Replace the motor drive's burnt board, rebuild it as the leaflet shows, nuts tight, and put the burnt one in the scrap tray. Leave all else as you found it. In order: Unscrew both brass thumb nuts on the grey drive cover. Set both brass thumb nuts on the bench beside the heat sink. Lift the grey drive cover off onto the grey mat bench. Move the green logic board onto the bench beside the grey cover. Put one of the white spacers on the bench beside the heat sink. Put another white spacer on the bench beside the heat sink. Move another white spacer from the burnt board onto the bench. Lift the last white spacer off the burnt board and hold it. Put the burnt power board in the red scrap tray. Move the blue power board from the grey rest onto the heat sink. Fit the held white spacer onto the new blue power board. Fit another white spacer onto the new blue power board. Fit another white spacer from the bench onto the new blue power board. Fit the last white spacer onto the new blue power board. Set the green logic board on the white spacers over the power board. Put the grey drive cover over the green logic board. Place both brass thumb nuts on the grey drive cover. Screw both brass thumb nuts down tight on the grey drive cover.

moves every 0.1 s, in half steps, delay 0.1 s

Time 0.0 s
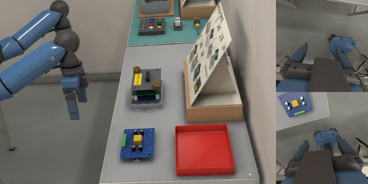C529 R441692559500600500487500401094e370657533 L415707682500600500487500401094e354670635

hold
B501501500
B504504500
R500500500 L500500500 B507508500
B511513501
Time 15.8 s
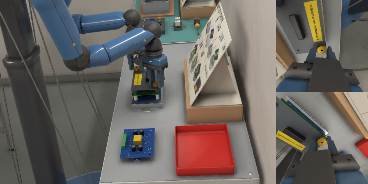C529 R504728657500600500569500428036e436671614 L484728696500600500412500548036e407670715

R500498500500608500464 L500500500500610500464
R500498500500608500500 L500500500498608499500
R500500500500594500500 L500498500498592499500
R500500500500516500500 L499498502500516500500
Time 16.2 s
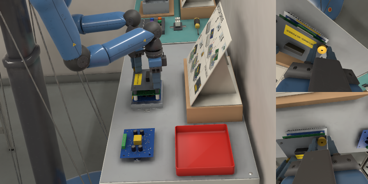C529 R504728657500600500493500400036e436671614 L484728696500600500476500597036e407670715

R500500500500434500500 L498500499500436500500
R498500499500398500500 L498500499500398500500
R498500499500392500500 L498500499500390500500
R498500499500392500500 L500500500500390500500
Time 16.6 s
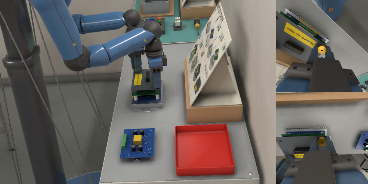C529 R504728657500600500530500405029e436671614 L484728696500600500442500582028e406670715

R498500499500392500500 L500500500500392500500
R499500497500390500500 L500500500500392500500
R499500497500390500500 L500500500500392500500
R499500497500392500500 L500500500500390500500
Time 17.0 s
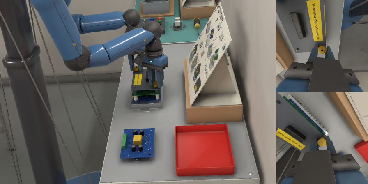C529 R504728657500600501586500448029e437671614 L484728696500600500403500523028e406670715

R499500497500392500500 L500500500500390500500
R499500497500392500500 L501500498500392500500
R499500497500392500500 L501500498500392500500
R501500498500390500500 L501500498500392500500
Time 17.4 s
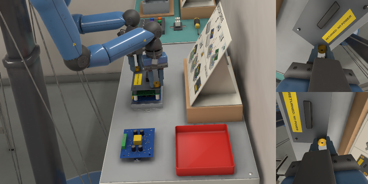C529 R504728657500600500593500538029e437671614 L484728696500600500424500435027e406670715

R501500498500390500500 L501500498500392500500
R502500497500392500500 L501500498500390500500
R502500497500392500510 L503500499500392500510
R501500498500392500507 L503500499500392500509
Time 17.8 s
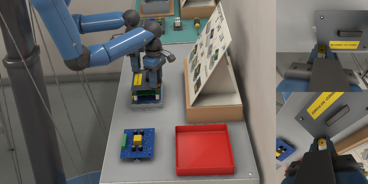C529 R504728657499600500544500590029e437671614 L484728696500600500486500401027e406670716

R501500498500408500500 L502500501500406500500
R501500498500484500500 L502500501500484500500
R503500499500564500500 L500500500500566500500
R500500500500602500500 L498500499500602500500
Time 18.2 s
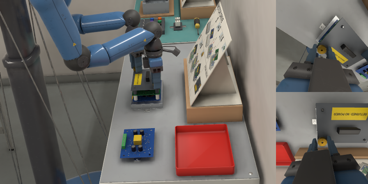C529 R504728657500600500501500600036e437671614 L484728696500600500530500405036e406670715

R499500502500608500500 L498500499500608500500
R499498502500608500500 L500498500500608500500
R500498500500608500500 L500498500500608500500
R501500498500608500500 L500500500500608500500
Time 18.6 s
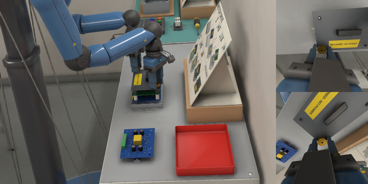C529 R504728657499600500566500575036e437671614 L484728696500600500460500408036e406670715

R500500500500610500500 L500500500500610500500
R500500500500610500500 L500500500500608500500
R500500500500608500500 L500500500500608500500
R500500500500608500500 L500500500500608500500
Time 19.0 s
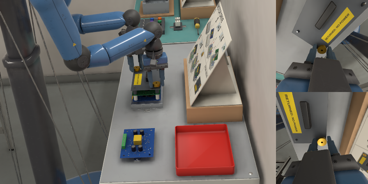C529 R504728657500600501600500501036e437671614 L484728696500600500405500468036e406670715

R500500500500608500500 L500500500500608500500
R500500500500608500500 L500500500500610500500
R500498500500608500500 L500498500501608498500
R500498500500608500500 L500498500501608498500
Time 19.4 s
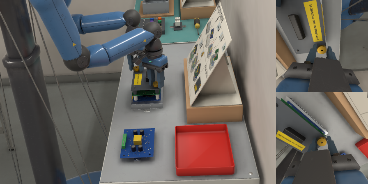C529 R504728657500600500561500421036e436671614 L484728696500600500418500557036e406670715

R498500499500608500464 L498500499500610500464
R500500500500610500500 L500500500500610500500
R500500500500594500500 L500500500500592500500
R500500500500516500500 L500500500500516500500
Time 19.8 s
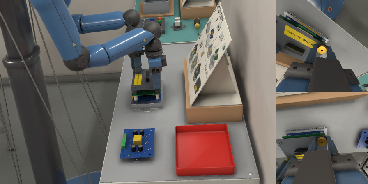C529 R504728657501600500484500401036e436671614 L484728696500600500485500599032e406670715

R500500500500434500500 L500500500500434500500
R498500499500398500500 L500500500500398500500
R498500499500392500500 L500500500500392500500
R498500499499392502500 L500500500500392500500
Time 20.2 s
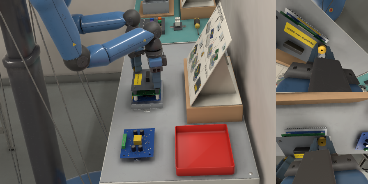C529 R504728657501600500520500402028e436671614 L484728696500600500451500587027e406670715

R500500500499390502500 L500500500500390500500
R501500498499390502500 L500500500500390500500
R501500498500392500500 L500500500500392500500
R499500497500392500500 L500500500500392500500
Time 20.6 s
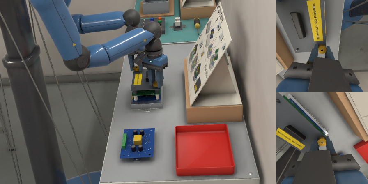C529 R504728657500600501591500458027e436671614 L484728696500600500401500512027e406670715

R501500498500392500500 L500500500500392500500
R501500498500392500500 L500500500500392500500
R501500498500390500500 L500500500500390500500
R501500498498390499500 L500500500500390500500
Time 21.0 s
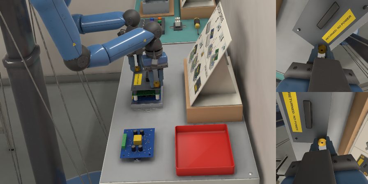C529 R504728657500600501596500528027e437671614 L484728696500600500417500444027e406670715

R501500498498392499500 L500500500500392500500
R501500498500392500500 L500500500500392500500
R501500498500390500510 L500500500500390500510
R501500498500390500509 L500500500500390500509
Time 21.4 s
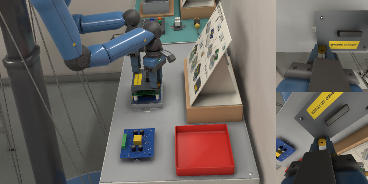C529 R504728657499600500544500590027e437671614 L484728696500600500486500401027e406670715

R501500498500400500500 L500500500500400500500
R501500498500438500500 L500500500500438500500
R501500498500478500500 L500500500500478500500
R500500500
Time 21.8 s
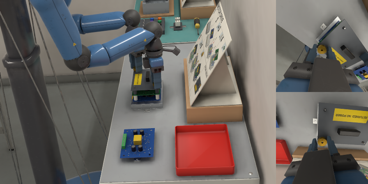C529 R504728657499600500478500597036e437671614 L484728696500600500551500414036e406670715

L500500500
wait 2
R500500500500546500500 L500500500500546500500
R500500500500592500500 L500500500500592500500
R500498500500608500500 L500500500500608500500
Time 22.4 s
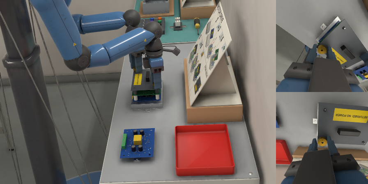C529 R504728657499600500490500599036e437670614 L484728696500600500540500408036e406670715

R500498500500608500500 L500498500500608500500
R500500500500608500500 L500498500500608500500
R500500500500610500500 L500500500500610500500
R500500500500608500500 L500500500500608500500
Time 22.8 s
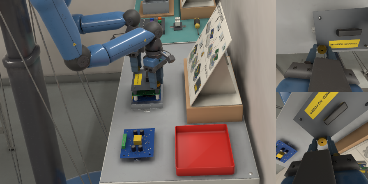C529 R504728657500600500574500568036e437671614 L484728696500600500451500413036e406670715

R500500500498608499500 L500500500500608500500
R500500500500608500500 L500500500500608500500
R500500500500608500500 L500500500500608500500
R500498500500608500500 L500500500500608500500
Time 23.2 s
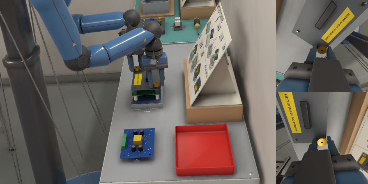C529 R504728657500600500600500502036e437671614 L484728696500600500405500467036e406670715

R499498502500610500500 L500498500500610500500
R500500500500610500500 L500498500500608500500
R500500500500608500500 L500500500500608500500
R500500500500608500500 L498500499500608500500
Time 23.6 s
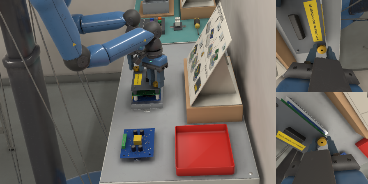C529 R504728657500600500568500427036e436671614 L484728696500600500412500548036e406670715

R500500500500608500464 L500500500500608500464
R500500500500608500500 L500500500500608500500
R500498500500594500500 L500500500500594500500
R500498500500516500500 L500498500500518500500
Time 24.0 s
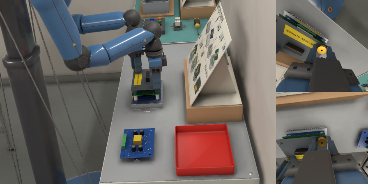C529 R504728657500600500493500400036e437671614 L484728696500600500476500597035e407670715

R500500500500434500500 L500498500500436500500
R498500499500398500500 L500498500500398500500
R498500499500392500500 L500498500500390500500
R498500499500392500500 L500500500500390500500
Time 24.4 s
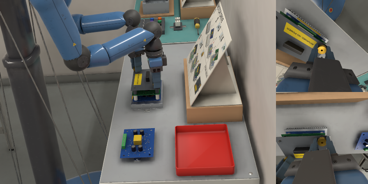C529 R504728657500600500520500402029e437671614 L484728696500600500451500587028e407670715

R498500499500390500500 L500500500500392500500
R499500497500390500500 L500500500500392500500
R499500497500392500500 L500500500500392500500
R499500497500392500500 L500500500500392500500
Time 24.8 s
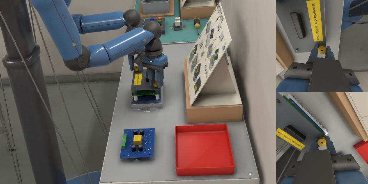C529 R504728657500600500586500449029e436671614 L484728696500600500403500523028e406670715

R499500497500392500500 L500500500500390500500
R499500497499392502500 L500500500500390500500
R501500498499390502500 L500500500500390500500
R501500498500392500500 L500500500500392500500
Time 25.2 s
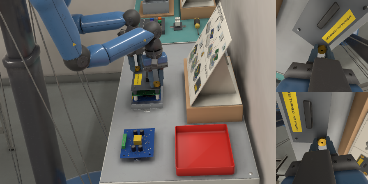C529 R504728657500600500596500528029e436671614 L484728696500600500418500443028e406670715

R501500498500392500500 L500500500500392500500
R501500498500392500500 L500500500500392500500
R501500498500392500510 L500500500500392500510
R501500498500392500507 L500500500500392500507
